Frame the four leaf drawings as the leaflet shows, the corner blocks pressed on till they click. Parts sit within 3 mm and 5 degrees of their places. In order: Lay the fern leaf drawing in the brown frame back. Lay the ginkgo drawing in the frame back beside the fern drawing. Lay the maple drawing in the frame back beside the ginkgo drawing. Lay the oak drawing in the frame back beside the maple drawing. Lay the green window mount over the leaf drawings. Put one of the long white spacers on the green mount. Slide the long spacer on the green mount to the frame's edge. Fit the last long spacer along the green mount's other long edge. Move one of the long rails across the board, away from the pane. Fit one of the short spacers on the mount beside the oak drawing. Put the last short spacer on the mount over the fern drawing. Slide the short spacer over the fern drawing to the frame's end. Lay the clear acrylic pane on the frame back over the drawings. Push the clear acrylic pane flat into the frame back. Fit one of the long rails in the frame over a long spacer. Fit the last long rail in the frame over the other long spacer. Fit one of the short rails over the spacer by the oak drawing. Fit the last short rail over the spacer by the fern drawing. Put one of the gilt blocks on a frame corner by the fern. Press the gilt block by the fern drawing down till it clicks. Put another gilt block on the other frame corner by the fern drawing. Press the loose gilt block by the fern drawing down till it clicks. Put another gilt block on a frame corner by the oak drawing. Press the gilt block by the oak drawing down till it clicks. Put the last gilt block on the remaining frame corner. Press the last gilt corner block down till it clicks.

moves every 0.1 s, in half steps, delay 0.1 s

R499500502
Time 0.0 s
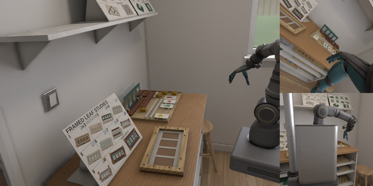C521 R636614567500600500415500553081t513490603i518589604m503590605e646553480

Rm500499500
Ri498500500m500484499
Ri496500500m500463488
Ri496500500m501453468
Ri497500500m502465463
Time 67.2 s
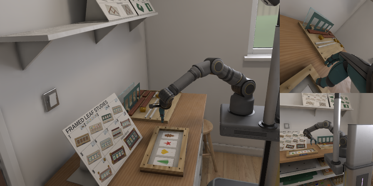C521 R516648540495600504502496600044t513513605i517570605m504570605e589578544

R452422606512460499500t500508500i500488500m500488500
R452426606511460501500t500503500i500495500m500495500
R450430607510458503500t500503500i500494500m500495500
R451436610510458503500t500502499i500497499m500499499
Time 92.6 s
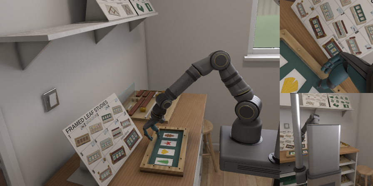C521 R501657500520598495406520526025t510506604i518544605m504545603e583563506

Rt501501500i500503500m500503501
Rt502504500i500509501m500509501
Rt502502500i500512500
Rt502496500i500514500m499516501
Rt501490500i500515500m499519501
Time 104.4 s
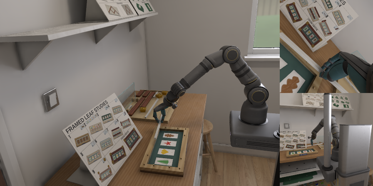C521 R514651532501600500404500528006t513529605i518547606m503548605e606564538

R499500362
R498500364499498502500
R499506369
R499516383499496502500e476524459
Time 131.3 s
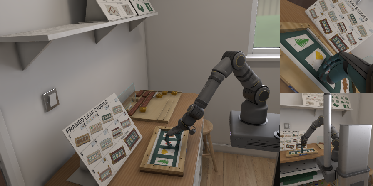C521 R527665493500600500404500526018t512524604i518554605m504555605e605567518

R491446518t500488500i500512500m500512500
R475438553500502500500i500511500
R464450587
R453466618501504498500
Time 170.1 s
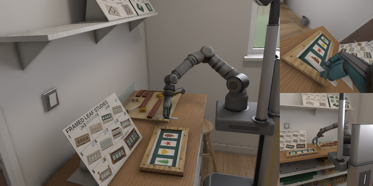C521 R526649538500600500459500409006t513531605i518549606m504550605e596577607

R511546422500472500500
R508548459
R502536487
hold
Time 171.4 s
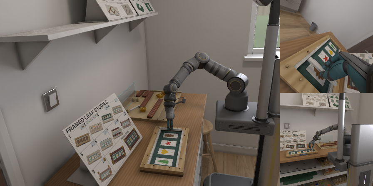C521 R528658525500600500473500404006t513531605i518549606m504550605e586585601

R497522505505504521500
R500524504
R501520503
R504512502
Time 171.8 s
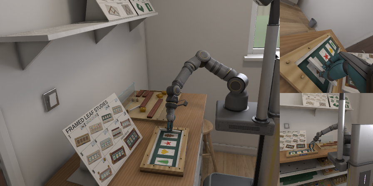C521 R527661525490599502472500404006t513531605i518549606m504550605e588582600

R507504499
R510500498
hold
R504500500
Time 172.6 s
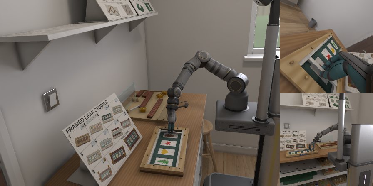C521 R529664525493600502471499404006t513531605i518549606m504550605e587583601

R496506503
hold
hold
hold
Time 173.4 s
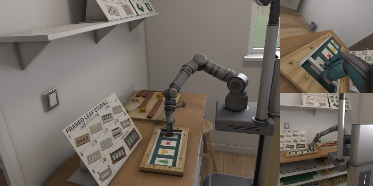C521 R528665525501600499471499404008t513530605i518549606m504550605e585588601

Rt500498500i500502500m500502500
Rt500498500i500503500m500503500
Rt500495500i500505500m500504500
Ri500504500m500503500
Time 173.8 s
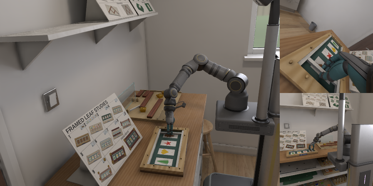C521 R528665525501600499471499404013t512527605i518552606m504553605e585588601

Rm500501500
Rt500499499
Ri500500499
hold
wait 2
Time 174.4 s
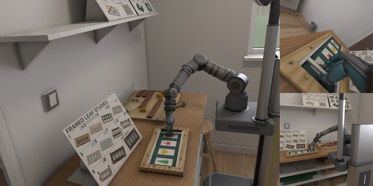C521 R528665525501600499471499404018t512524604i518555605m504555605e585588601

hold
R499486502502498501500
R497476501502496501500
R496472500502496501500
R496478495
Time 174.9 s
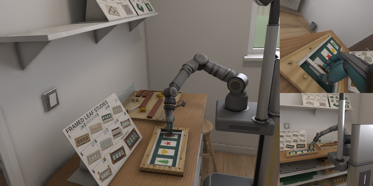C521 R528663525501600500473500404018t512524604i518555605m504555605e585587601

R493488483
R491494469
R490500459
R491502457
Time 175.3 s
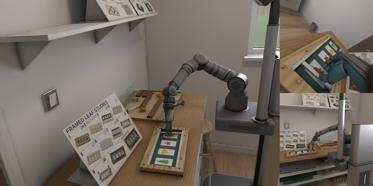C521 R527661522501600500473500404018t512524604i518555605m504555605e584587599

R492508471
R496516487
R497522496
R500522500
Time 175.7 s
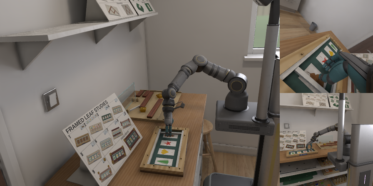C521 R525663517501600500473500404018t512524604i518555605m504555605e582588595

R501516503
R503508508
R506502519
R508498529
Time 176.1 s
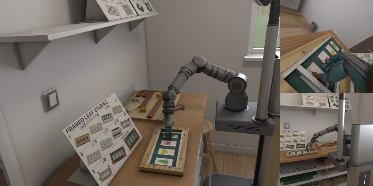C521 R526665518501600500473500404018t512524604i518555605m504555605e581589595

R510498534
R509498536
R508498529
R505498521
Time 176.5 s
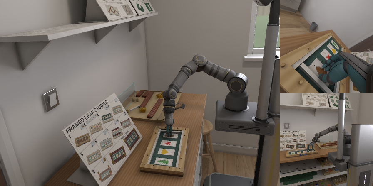C521 R527665523501600500473500404018t512524604i518555605m504555605e583588598

R504498513
R503500511
R503500508
hold
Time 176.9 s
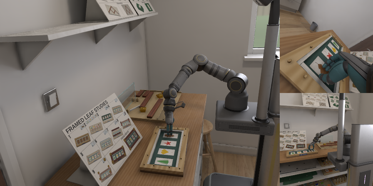C521 R528665525501600500473500404018t512524604i518555605m504555605e584588600

R498498495
R496498487
hold
R497498492
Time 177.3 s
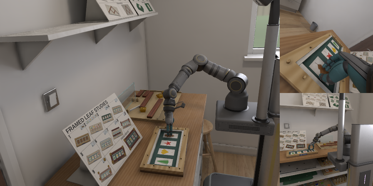C521 R527665524501600500473500404018t512524604i518555605m504555605e584588600

hold
hold
hold
R499474502
R493450510499506502500e516480508
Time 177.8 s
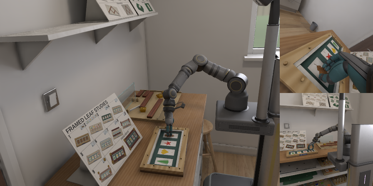C521 R527665523501600500473500404018t512524604i518555605m504555605e583588599

R475444536499524502500e527468514
R456454569499542502500e534464517
R438468594499558502500e535462516
R432478607500564500500
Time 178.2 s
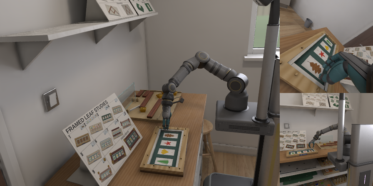C521 R522657530500600500459500409018t512524604i518555605m504555605e587584601

R427484611500568500500
R427488611502568501500
R427492611502568501500
R429496612502568501500
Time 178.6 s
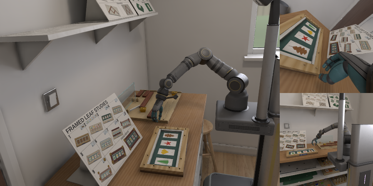C521 R510655548500600500428500431018t512524604i518555605m504555605e591578602

R429500612500568500500
R427504611501568503500
R429508608501566503500
R435508601502560501500
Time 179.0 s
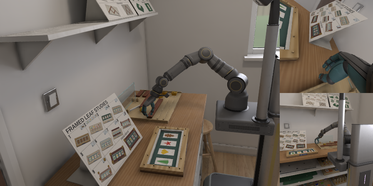C521 R498655566500600500407500464018t512524604i518555605m504555605e591576597

R446506583502550501500
R459504562502538501500
R477504536502524501500
R489502517
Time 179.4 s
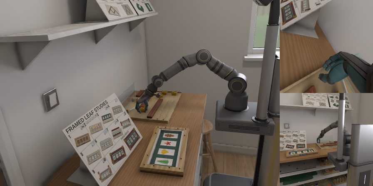C521 R489656580500600500400500491018t512524604i518555605m504555605e587578593

hold
hold
hold
B500504500
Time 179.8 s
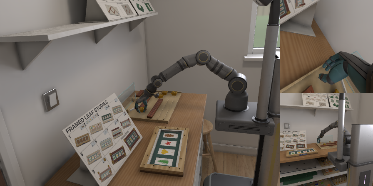C521 R488656581500600500400500495018t512524604i518555605m504555605e587579591

B502516500
B503529500
B503534500
R499500497 B502527499
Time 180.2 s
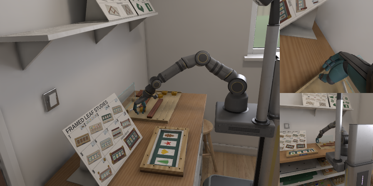C521 R485656574500600500400500494018t512524604i518555605m504555605e584579586

B501513499
hold
hold
hold
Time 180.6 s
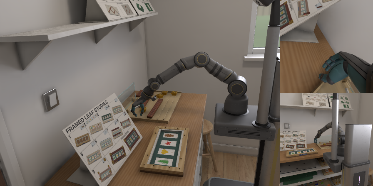C521 R483656570500600500400500495018t512524604i518555605m504555605e581579580

hold
hold
hold
R498496521500508500500
R496494543500518500500
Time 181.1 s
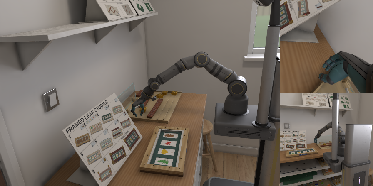C521 R483656569500600500400500495018t512524604i518555605m504555605e581579580

R492492568500530500500
R490490585500538500500
R489490596500542500500
R489488600500544500500
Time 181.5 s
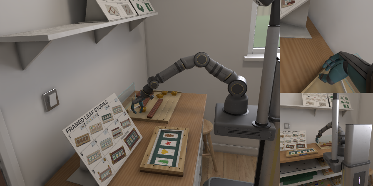C521 R482655578500600500400500508018t512524604i518555605m504555605e581579579

R490488603500544500500
R490488603500544500500
R490488603500544500500
R488488602500546500500
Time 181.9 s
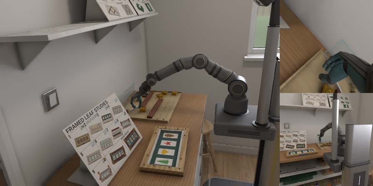C521 R480654595500600500406500533018t512524604i518555605m504555605e580581580

R488488602502546501500
R489490600502544501500
R490500594502540501500
R491510583500536500500
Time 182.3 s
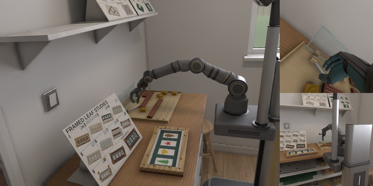C521 R478652612500600500418500557018t512524604i518555605m504555605e576588581

R493526557500526500500
R498536530
R499530511
R501518503
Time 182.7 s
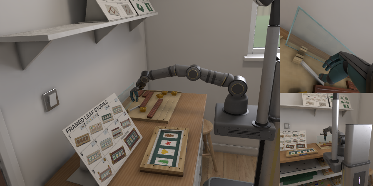C521 R477655623500600499428501570018t512524604i518555605m504555605e572599583

hold
hold
hold
hold
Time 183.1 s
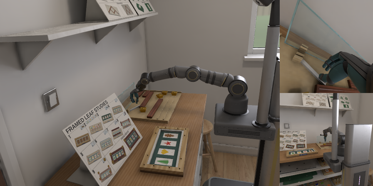C521 R477657623500600500429500570018t512524604i518555605m504555605e572600583

hold
R502516501502500501500
R504534502502498501500
R504544502
R502544501
R502536501
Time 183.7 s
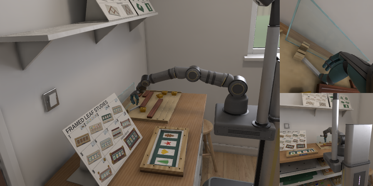C521 R477662623500600500428500570018t512524604i518555605m504555605e572600583

R500528500
R502516501
hold
hold
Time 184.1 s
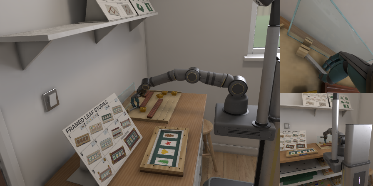C521 R477667623500600501428499569018t512524604i518555605m504555605e571603583

R500500500
hold
hold
hold
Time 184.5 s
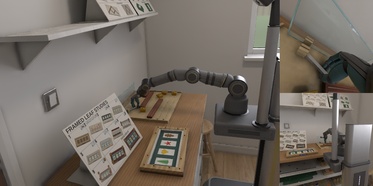C521 R477667623500600501428499569018t512524604i518555605m504555605e571603583

Rt500501500i500499500m500498500
Rt500504500i500497500m500495500
hold
Ri500497500m500495500
Rt500503500i500497500m500495500
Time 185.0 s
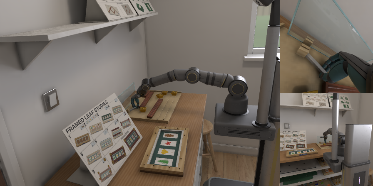C521 R477667623500600501428499569012t513527604i518552605m504551605e571603583

Rt500503500i500497500m500495500
Rt500499501i500497501m500501500
Rt500498500i500496500m500501499
Ri500495500
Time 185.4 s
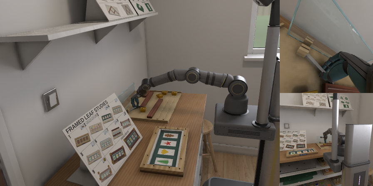C521 R477667623500600501428499569009t512528605i518549606m504549606e571603583

Rt500502500i500497500m500499500
Rt501507499i499497499m500498500
Rt501510498i499496498m500497499
R502496501
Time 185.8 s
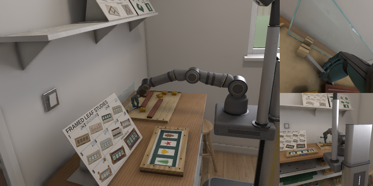C521 R477667623500600501428499569007t513528605i518547606m504548605e571603583

R501482503i500494498m500497499
R501466503
R500456500
R500458500
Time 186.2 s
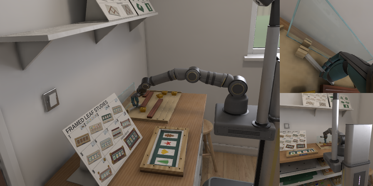C521 R477664623500600501428500569006t513529605i518547606m504548605e571602583

R500472500
R502486501
hold
hold
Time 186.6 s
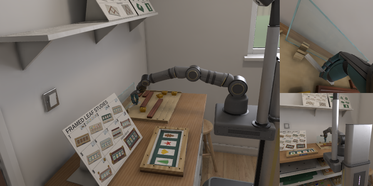C521 R477660623500600501428500569006t513529605i518547606m504548605e572600583

hold
R508484480500494500500
R520468456500486500500
R533446427500478500500
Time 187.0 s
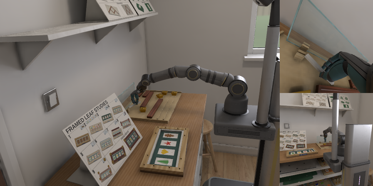C521 R478659622500600501427499568006t513529605i518547606m504548605e572598583

R545436408500472500500
R547430396500468500500
R548432390498466499500
R540440381499462497500
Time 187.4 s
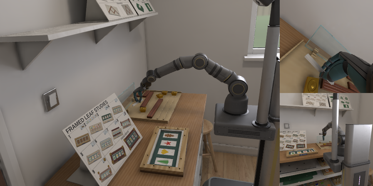C521 R484649607499600501417499556006t513529605i518547606m504548605e580580578

R535448374499458497500e556440484
R527462368499452497500
R521472367498448499500
R514484363498446499500
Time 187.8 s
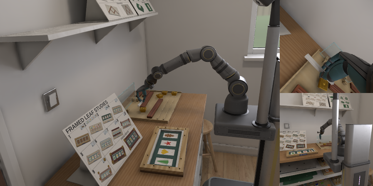C521 R490641586500600501406499534006t513529605i518547606m504548605e589569574

R509492363498444499500
R508496361498444499500
R512498362498444499500
R517500362498444499500
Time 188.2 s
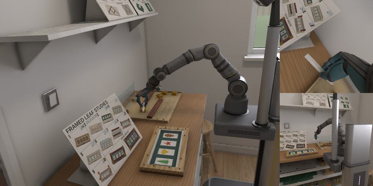C521 R492639563500600501400500502006t513529605i518547606m504548605e592566573

R521500362500442500500
R526500365500442500500
R533498366498442499500
R539498367498442499500
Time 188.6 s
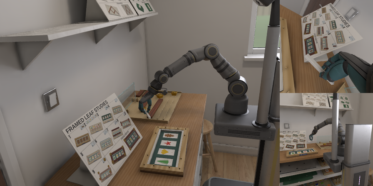C521 R496639540500600501405500470006t513529605i518547606m504548605e591567572

R544498370498442499500
R549498370498442499500
R551500373498442499500
R550502373498442499500
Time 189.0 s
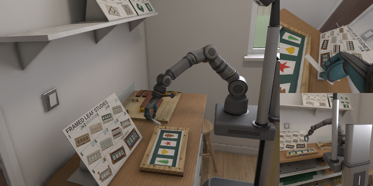C521 R503639517500600501420500440006t513529605i518547606m504548605e589569571

R546508371498444499500
R535518370498446499500
R523526368500448500500
R507538369499452502500
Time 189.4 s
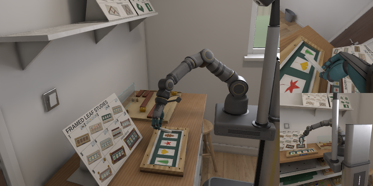C521 R510641495500600500444500417006t513529605i518547606m504548605e583574568

R496546372499456502500
R490556383497462501500
R489562398498466499500
R492566433500478500500
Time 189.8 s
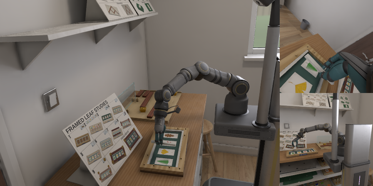C521 R510649474500600500466500406006t513529605i518547606m504548605e573588555

R497560467
R498540490499496502500
hold
hold
